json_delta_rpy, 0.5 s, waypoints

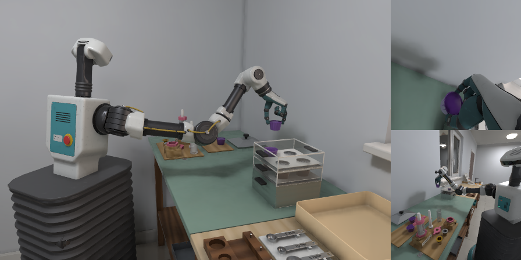R 472 -682 244, 1 0 -100, 48 -87 0, 30, tips 15 16 124, 15 78 126, 6 45 63, -10 42 56, -22 42 51. Base. Camera -765 -943 521, 86 45 -25, 46 -89 -1

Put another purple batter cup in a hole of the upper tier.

{"arm": {"position": {"x": 0.9, "y": -1.8, "z": -2.0}, "rotation": {"roll": 0.3, "pitch": 0.4, "yaw": 0.3}, "grip": 0.16, "thumb": {"thumb_x": 0.7, "thumb_y": 8.5, "thumb_z": -1.0}, "index": {"index_x": 0.8, "index_y": -9.4, "index_z": -1.0}, "middle": {"middle_x": 0.0, "middle_y": 0.0, "middle_z": -0.1}, "ring": {"ring_x": -0.1, "ring_y": -0.3, "ring_z": 0.0}, "little": {"little_x": 0.5, "little_y": -0.4, "little_z": 0.3}}, "base": {"forward": -4.1, "left": 8.7, "turn_left": -3.2}}
